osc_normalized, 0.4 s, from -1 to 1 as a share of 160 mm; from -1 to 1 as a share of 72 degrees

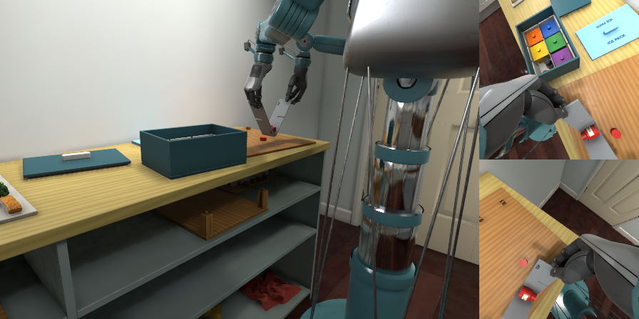R 471 -225 979, 18 57 -80, -8 -81 -59, 0, tips 15 41 124, 24 52 126, 6 53 125. L 471 -19 978, 17 -56 -81, 5 -82 57, 0, tips 15 -40 124, 24 -51 125, 6 -53 124. Base. Camera -161 845 1068, 61 -75 -27, -77 -64 2

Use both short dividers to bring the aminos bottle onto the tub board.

[0.000, 0.000, 0.000, 0.000, 0.000, 0.000, 0.99, 0.000, 0.000, 0.000, 0.000, 0.000, 0.000, 0.000, 0.000, 0.000, 0.000, 0.000, 0.000, 0.000, 0.000, 0.000, 1.00, 0.000, 0.000, 0.000, 0.000, 0.000, 0.000, 0.000, 0.000, 0.000, 0.259, 0.594, -0.094]
